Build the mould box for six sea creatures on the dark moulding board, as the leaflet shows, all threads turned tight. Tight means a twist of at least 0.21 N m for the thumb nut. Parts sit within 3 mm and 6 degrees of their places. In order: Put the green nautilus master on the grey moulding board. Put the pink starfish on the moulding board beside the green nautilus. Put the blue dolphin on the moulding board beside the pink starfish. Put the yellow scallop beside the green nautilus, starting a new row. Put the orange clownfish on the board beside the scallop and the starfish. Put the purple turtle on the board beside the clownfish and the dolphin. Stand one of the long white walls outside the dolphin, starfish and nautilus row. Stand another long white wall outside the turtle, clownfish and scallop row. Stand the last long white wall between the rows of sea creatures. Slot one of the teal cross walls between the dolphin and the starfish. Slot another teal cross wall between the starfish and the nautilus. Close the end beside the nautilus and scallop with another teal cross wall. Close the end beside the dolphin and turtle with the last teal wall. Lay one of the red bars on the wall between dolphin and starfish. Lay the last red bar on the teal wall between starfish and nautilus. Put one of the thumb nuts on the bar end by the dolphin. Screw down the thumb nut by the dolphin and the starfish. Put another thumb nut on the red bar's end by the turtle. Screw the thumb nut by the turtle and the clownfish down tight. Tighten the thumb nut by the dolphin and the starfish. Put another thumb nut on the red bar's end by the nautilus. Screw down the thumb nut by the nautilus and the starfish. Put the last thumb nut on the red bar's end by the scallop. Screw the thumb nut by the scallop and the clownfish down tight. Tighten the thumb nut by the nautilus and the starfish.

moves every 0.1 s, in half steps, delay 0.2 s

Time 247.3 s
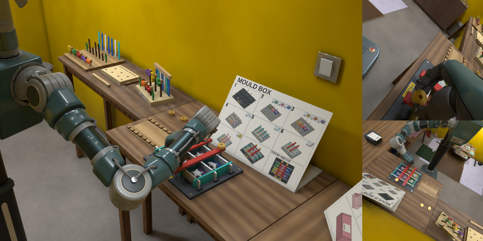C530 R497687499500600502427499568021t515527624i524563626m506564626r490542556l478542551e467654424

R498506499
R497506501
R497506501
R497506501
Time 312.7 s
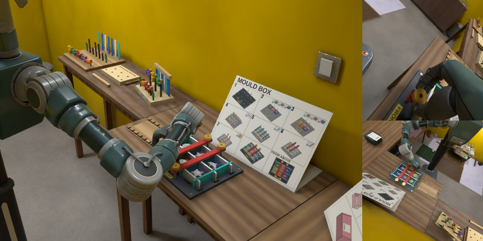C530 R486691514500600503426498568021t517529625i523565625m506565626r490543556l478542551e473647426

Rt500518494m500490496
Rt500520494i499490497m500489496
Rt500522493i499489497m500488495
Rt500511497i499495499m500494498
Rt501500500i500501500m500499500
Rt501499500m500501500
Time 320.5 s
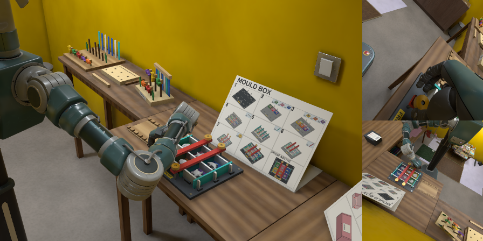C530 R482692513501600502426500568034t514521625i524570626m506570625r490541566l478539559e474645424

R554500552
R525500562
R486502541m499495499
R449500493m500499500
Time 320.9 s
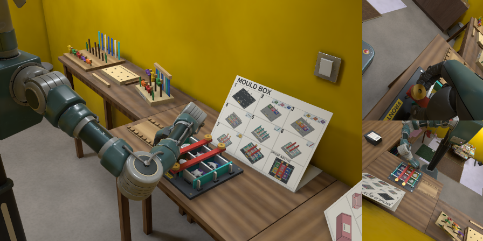C530 R489692516500600502426499567035t515523625i525575626m507572626r490541566l478539559e474647427

R439498451
R470498438
R509498455
R547498503
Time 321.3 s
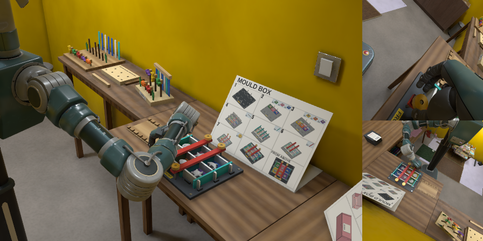C530 R482692513501600501426500568034t513520625i524570626m506570625r490541566l478539559e473646425

R557500544
R534500563
R498500552i499497499m499493498
R457500506i499495499m499499500
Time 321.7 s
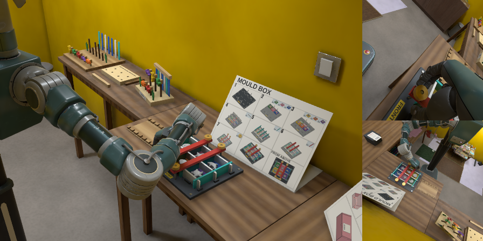C530 R489692515500600502426499567036t515523625i525575626m507573626r490541566l478539559e474645426

R435498460i500499500e476480444
R460498438m500501500e465488439
R499500446e472502463
R543500494
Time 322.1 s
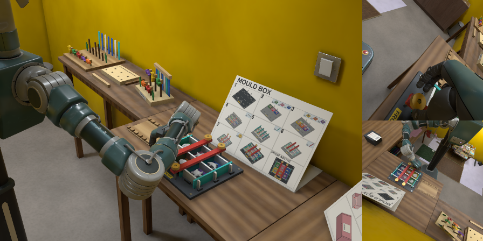C530 R482692514501600501426500568036t512519625i524570626m506570625r490541566l478539559e474646426

R561500542
R551498553m499497500
R530500531i499498499m499492499
Ri498494499m500498500
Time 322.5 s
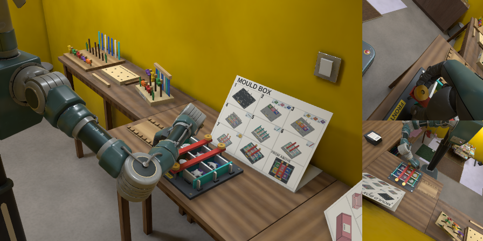C530 R489692514500600502426499567036t515523625i525576626m507574626r490541566l478539559e473647426

Ri499494499
Ri499494499
R491498503i500494499
R476498517i500494499
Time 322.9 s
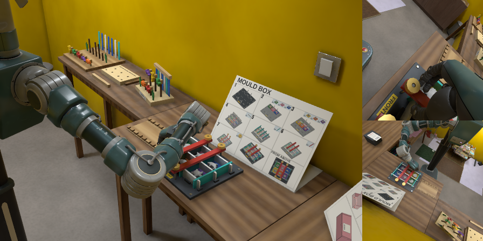C530 R492692517501600502427499568033t515523625i523573626m506570625r490541566l478539559e475649430

R457498516i500494499
R439498482i501498499
R447500446i501502500
R480500437i501504501
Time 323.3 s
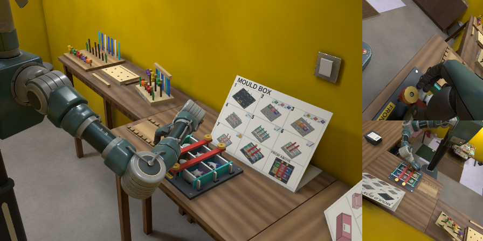C530 R487692519501600502426500568030t515523625i523567625m506570625r490541566l478539559e475650431

R521500466t504505499i500503501
R553500518t501501500
R552500555
R523500562t499500500
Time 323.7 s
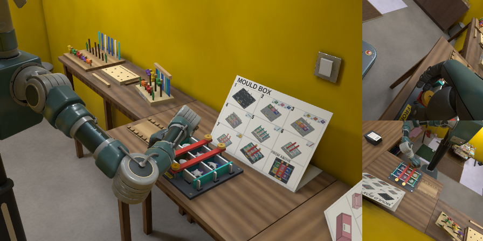C530 R485692509500600502426499568033t516524624i524570625m507573626r490541566l478539559e471644421

R481500538m499496499
R443498487
R442496447e469482439
R476498437t503501500e466496447
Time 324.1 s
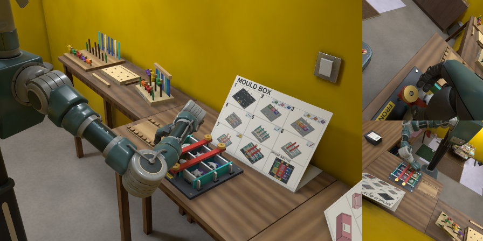C530 R487692519500600501426499568031t515524624i524570625m506570625r490541566l478539559e476648431

R518500464t505505500m500501500e483508483
R553500515e517512531
R555500550
R530500548t499500500m499494499
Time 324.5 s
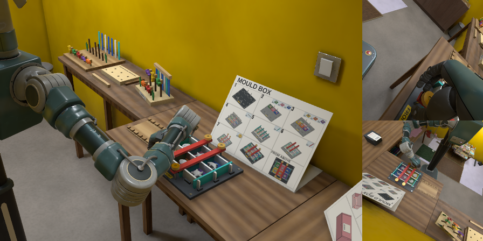C530 R485692510501600502426499568033t515523624i524570625m507573626r490541566l478539559e470647422

R497498522m500495499
R473498493i499495499m500499500
R471498482i500499500
R481498485
